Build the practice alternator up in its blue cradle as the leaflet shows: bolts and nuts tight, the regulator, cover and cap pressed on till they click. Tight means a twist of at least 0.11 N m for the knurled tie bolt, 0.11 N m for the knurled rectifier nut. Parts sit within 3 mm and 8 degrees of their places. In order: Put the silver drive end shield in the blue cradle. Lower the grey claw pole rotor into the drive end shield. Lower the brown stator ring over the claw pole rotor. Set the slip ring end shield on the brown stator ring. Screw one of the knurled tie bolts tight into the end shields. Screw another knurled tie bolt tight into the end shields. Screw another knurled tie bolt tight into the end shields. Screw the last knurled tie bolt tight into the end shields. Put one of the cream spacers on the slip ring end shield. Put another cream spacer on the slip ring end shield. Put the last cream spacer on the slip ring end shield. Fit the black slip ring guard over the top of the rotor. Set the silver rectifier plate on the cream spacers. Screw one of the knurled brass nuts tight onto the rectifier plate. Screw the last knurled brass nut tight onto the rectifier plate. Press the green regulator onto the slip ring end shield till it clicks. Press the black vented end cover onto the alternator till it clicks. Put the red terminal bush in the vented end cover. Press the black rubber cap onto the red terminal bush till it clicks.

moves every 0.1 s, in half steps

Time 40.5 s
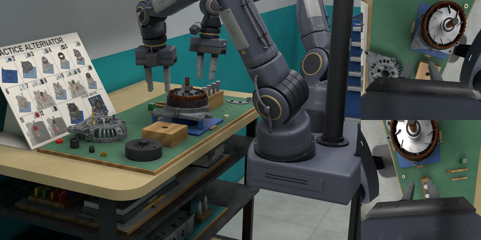C516 R523603726493599489414500551030e600522751 L484601675507599512598495481033e523514610

R547508605509500493500e541500505 L392496458485408496500
R547508605511500493500e537502506 L392496458488408497500
R544508601511500495500 L392496458488406501500
R539508590509500495500 L397496460488410503500
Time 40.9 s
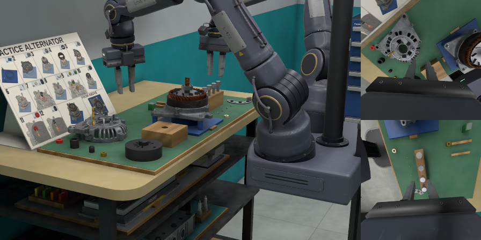C516 R532605749498600496414500551030e608521752 L460600667504600506587494548024e517519616

R531506571507500495500 L401498461490414503500
R520502546 L413504466492424503500
R511500523 L438516473494446503500
R505500505502500500500 L470526487498474502500
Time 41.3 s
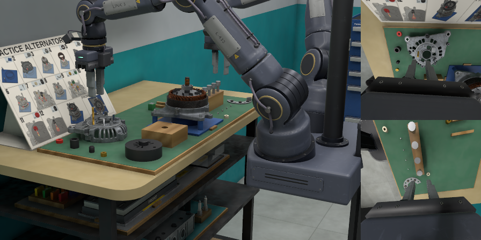C516 R537606760500600499414500551030e611521752 L442602660501600500550499587024e509525623

L489518493498488502500
hold
L502498500
R502498498
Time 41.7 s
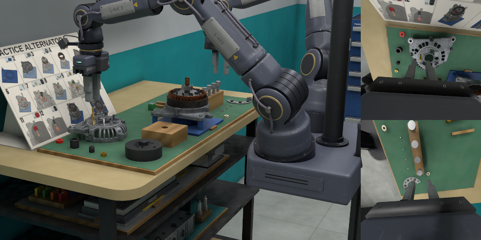C516 R537606760500600500414500551030e611521752 L440604659500600500545500589024e508527624

hold
hold
L502516498
L502532498
L502540498
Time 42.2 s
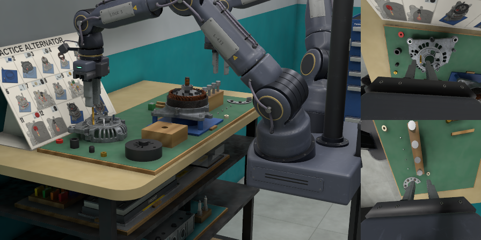C516 R537606760500600500414500551030e611521752 L440609659500600500545500589024e507527624

L502540500
L502540500
L502540498
L502536498
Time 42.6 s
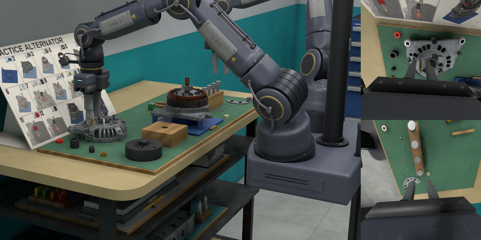C516 R537606760500600500414500551030e611521752 L440618659500600500545500589024e505530625

L500528498
L502516498
hold
L502498500
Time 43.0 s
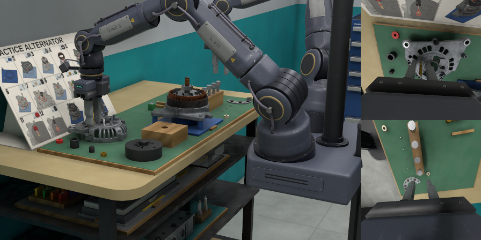C516 R537606760500600500414500551030e611521752 L440621659500600500545500589024e504531625

L500496500500500500476
L502498500
hold
hold
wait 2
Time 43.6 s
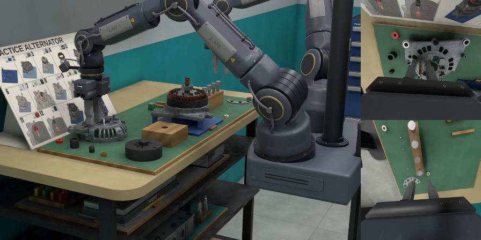C516 R537606760500600500414500551030e611521752 L440621659500600500545500589024e504531625

hold
hold
hold
hold
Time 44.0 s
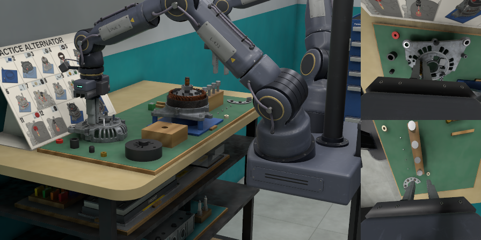C516 R537606760500600500414500551030e611521752 L440621659500600500545500589005e504531625

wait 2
L502490500
L504480500
L513460505502492502500
L527444511502482502500
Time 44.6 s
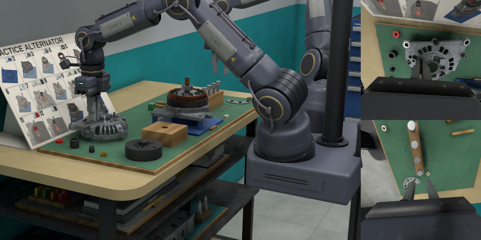C516 R537606760500600500414500551030e611521752 L441618659500600499543501590005e506529625

L553434522502470500500
L572434530502458498500
L578436533502452500500
L582436533502450500500
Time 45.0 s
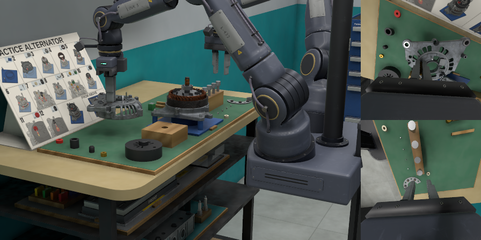C516 R537606760500600500414500551030e611521752 L455604665499600499515501599005e517519625

L580438531502452500500
L580436533502452500500
L580438533502452498500
L582438533502452500500
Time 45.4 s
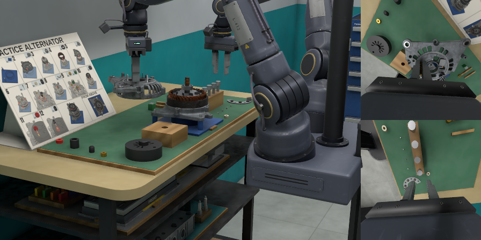C516 R537606760500600500414500551030e611521752 L472592673500600499479501598005e529512623

L582438533502450500500
L583444534502448500500
L587460536502446500500
L593474537502444500500e547486503
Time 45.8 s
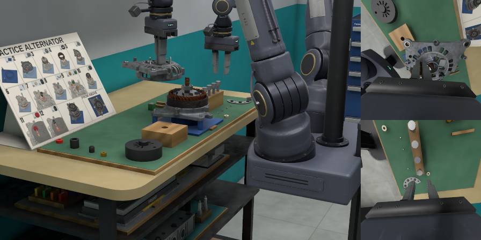C516 R537606760500600500414500551030e611521752 L490581680500600500443501582005e539508621

L595486539502442500500
L595494539500442502500
L576508529500452502500
L557520521502464500500
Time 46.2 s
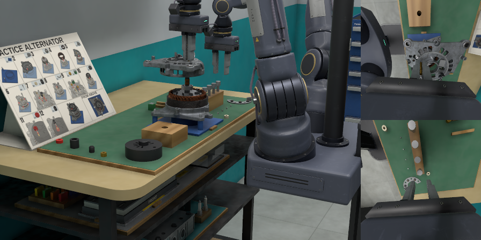C516 R537606760500600500414500551030e611521752 L509581689500600499415500553005e548506623

L531534510502480500500
L512544503
L502542498
L500532498
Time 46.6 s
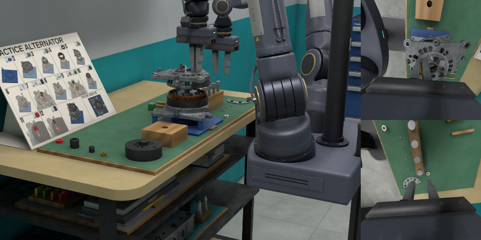C516 R537606760500600500414500551030e611521752 L514590690501600500411501545005e549506626

L502516498
hold
hold
hold
hold
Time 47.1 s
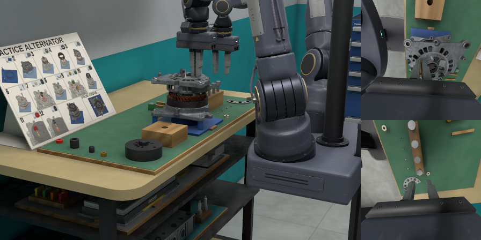C516 R537606760500600500414500551030e611521752 L514593691501600500411501546005e549507626

L500496496500496502500
L500496496500494504500
L500496496500494502500
L500494496502494502500
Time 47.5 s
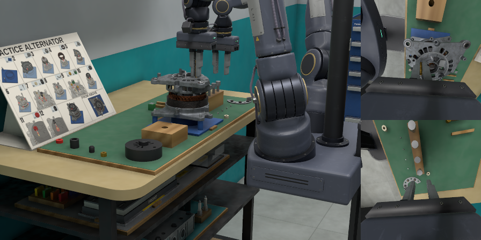C516 R537606760500600500414500551030e611521752 L513593690500600499409501542005e549506626

L500496496502494502500
L500496496500496502500
L500496498500496502500
L500494498502496502500
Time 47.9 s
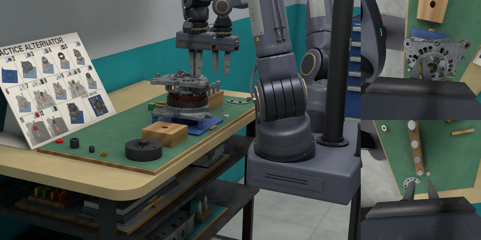C516 R537606760500600500414500551030e611521752 L513593690500600500408500539005e549506626

hold
hold
hold
L502498498
L504502498
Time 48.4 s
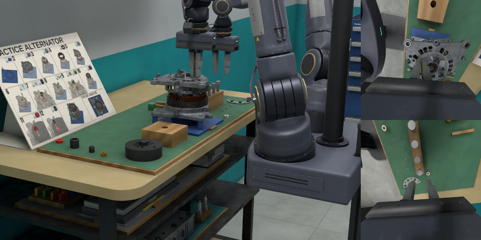C516 R537606760500600500414500551030e611521752 L513593690500600500408500538005e549506626

L504504498
L502502498
L502500498
L502500498
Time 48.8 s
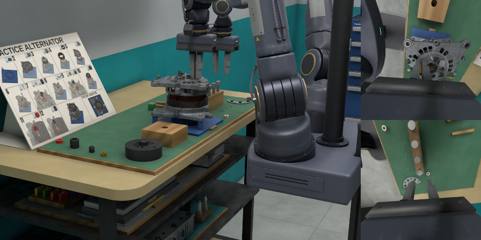C516 R537606760500600500414500551030e611521752 L514595690500600500408500538005e549506626

L502500498
L500500498
L500500498
L500500498
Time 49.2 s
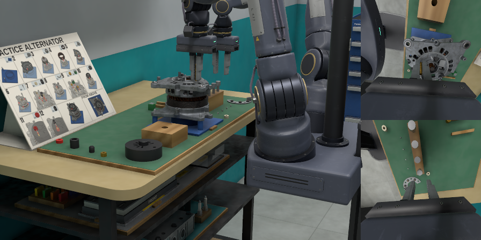C516 R537606760500600500414500551030e611521752 L514596690500600500408500538005e549507627

L502500498
L502504498
L502506498
L500506498
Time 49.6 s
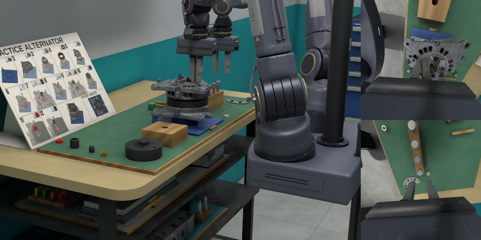C516 R537606760500600500414500551030e611521752 L514597690500600500408500538005e549507627

L500506498
L502496498
hold
L500496498
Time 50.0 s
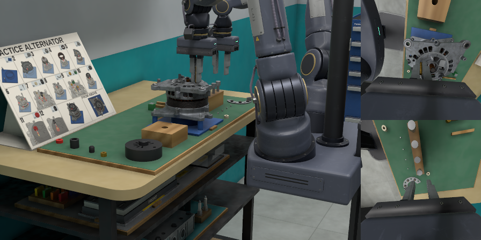C516 R537606760500600500414500551030e611521752 L514597690500600500408500538005e549507627

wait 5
L502498500
L500500500
hold
L498500496
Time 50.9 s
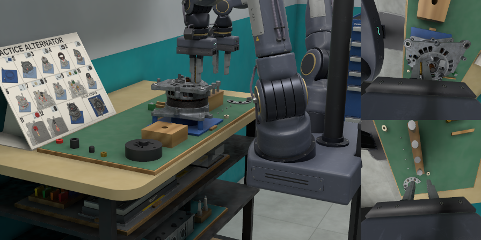C516 R537606760500600500414500551030e611521752 L514597690500600500408499538005e549507628

hold
L499498494
L501500494
L504500496
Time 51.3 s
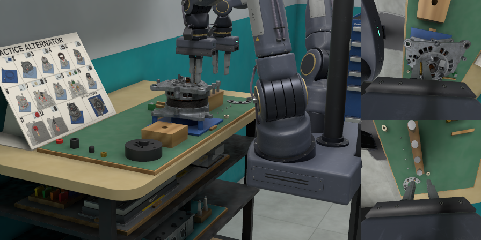C516 R537606760500600500414500551030e611521752 L513598690500600500408500538005e549507627

hold
L506494497
L506496497
L504500500
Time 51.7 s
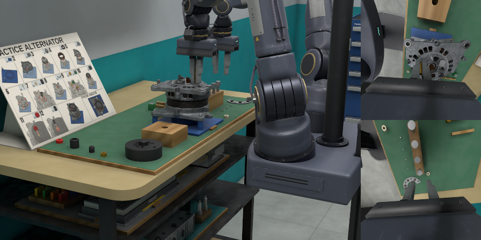C516 R537606760500600500414500551030e611521752 L514598690499600500407499538005e549507627

L502502500
hold
L502500498
hold
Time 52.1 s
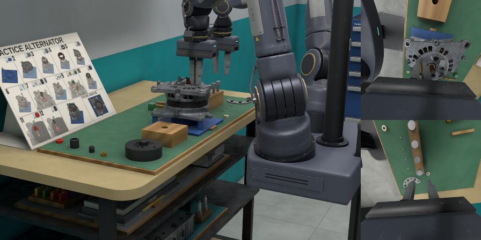C516 R537606760500600500414500551030e611521752 L514599690500600500407500538005e549507628

hold
hold
L502496498
L502500498
L502504500
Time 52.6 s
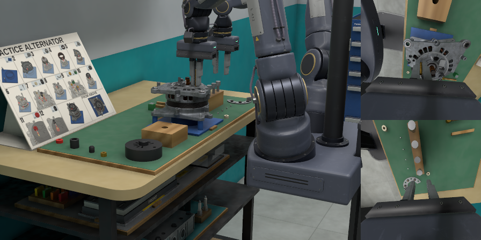C516 R537606760500600500414500551030e611521752 L514600690500600500407500538005e549507628

L502504500
L502504500
hold
L502496498
hold
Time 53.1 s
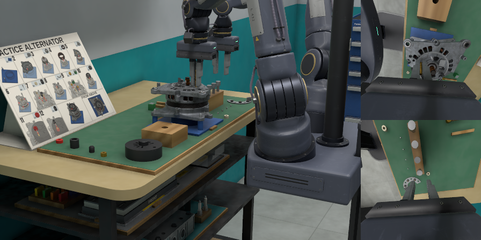C516 R537606760500600500414500551030e611521752 L514600690500600500408500538005e549507629

hold
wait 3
L502498500500500500515
hold
hold
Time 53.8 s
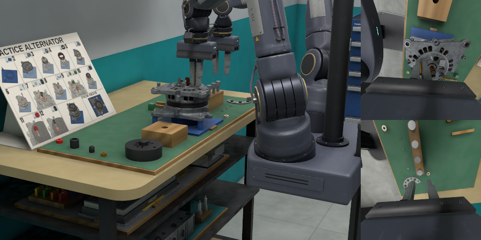C516 R537606760500600500414500551030e611521752 L514600690500600500407500538005e549507629

hold
hold
hold
R499498494 L500494496
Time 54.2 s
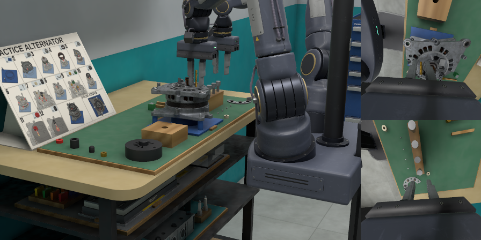C516 R537606760500600500414500551030e611521752 L514600690500600500408500538020e549507629

R491496479 L500474496
R481492460 L502450496
R471490439 L499430494500502500500
R463488426 L489430489500508500518
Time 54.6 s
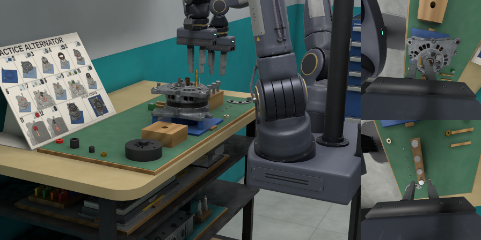C516 R532605751500600500414500551030e607521752 L513588690500600500408500539020e550506625

R460486420 L457460473500522500500
R461488422 L428498456500534500500
R463494428 L417522449500540500500
R471502441 L417534447500542500500
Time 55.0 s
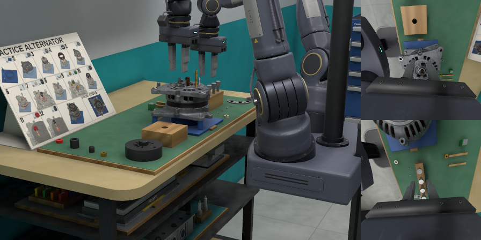C516 R524603735500600500414500551030e598522751 L498589681500600500421500561038e545507621

R483514462 L419538447498542500500
R494520483 L419538449500540500500
R499514494 L417538449500542502500
L419538449500542502500
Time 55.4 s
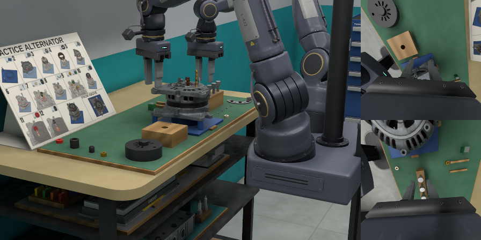C516 R522606731500600500414500551030e594523752 L480597670500600500444500583038e536509621

L417538449500542500500
L417538449500542500500
L417538449500542502500
L419538449500542502500
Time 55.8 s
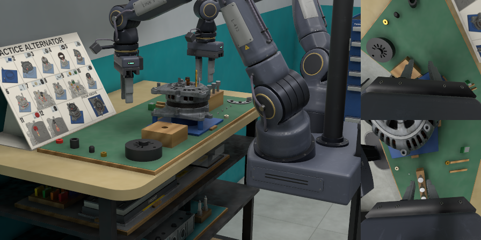C516 R522606731500600500414500551030e594523752 L462606659500600500472500596038e525514622

L419538449500542500500
L420538451500542500500
L420538451500542502500
L421538449500540502500
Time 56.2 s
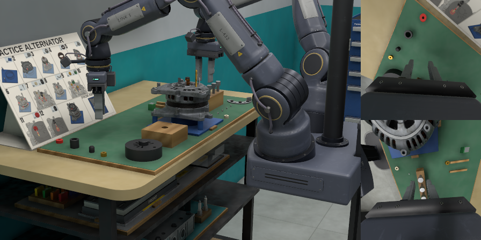C516 R522606731500600500414500551030e594523752 L444615649500600500503500600038e512523621

L424536453500538502500
L433530460500534502500
L452522469500526502500
L467514478500518500500
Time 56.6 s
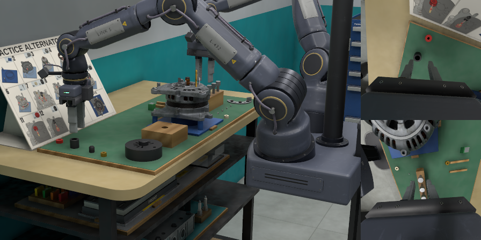C516 R522606731500600500414500551030e594523752 L431621641500600500526500597038e501532619

L487506489
L498500498500502502500
hold
hold
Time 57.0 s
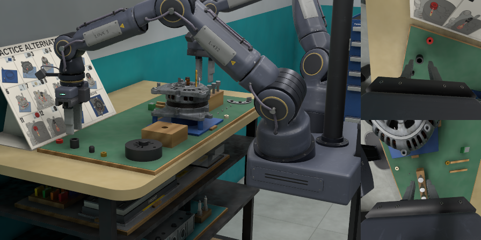C516 R522606731500600500414500551030e594523752 L430621640500600500528500596038e500534618

hold
R502502500
R504518500
R504534500e488516516
R502540500
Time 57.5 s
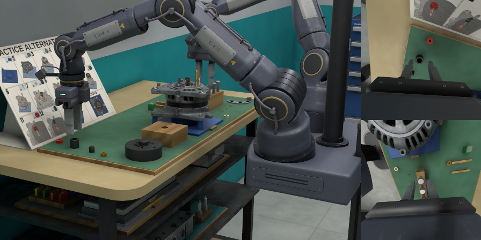C516 R522610731500600500414500551030e593525753 L430621640500600500528500596038e500534618

R502534500
R502518498
hold
R502500500
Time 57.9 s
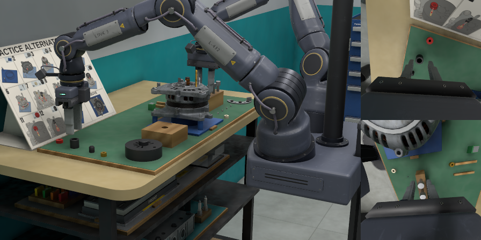C516 R522615731500600500414500551030e591526754 L430621640500600500527500596038e500534618

R502500500500500500470
hold
R502498500
hold
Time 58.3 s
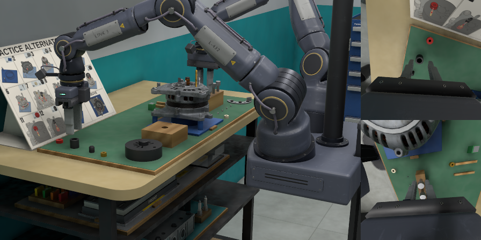C516 R522615731500600500414500551016e591527754 L430621640500600500527500596038e500534618

hold
hold
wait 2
R502476500
R502450500
